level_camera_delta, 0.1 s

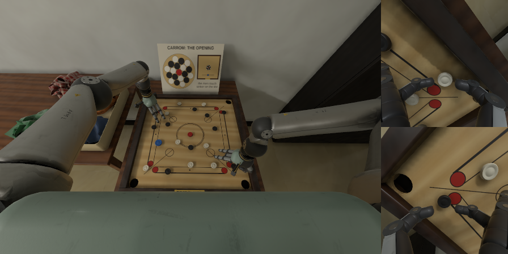R 228 652 187, 0 100 0, -81 0 58, 36, tips 0 -28 129, 23 103 129, 0 26 130, -23 101 131. L -252 665 556, -1 100 0, -63 -1 78, 37, tips 0 28 129, 23 -103 129, 0 -26 131, -23 -103 129. Base. Head 0 57. Camera 677, 0 84 54, 100 0 0

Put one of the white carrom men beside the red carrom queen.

R500500500500500500501t500500500i500500500m500500500r500502498 L500503500500500500501t500500500i500500500m500500500r500500500 B500500500
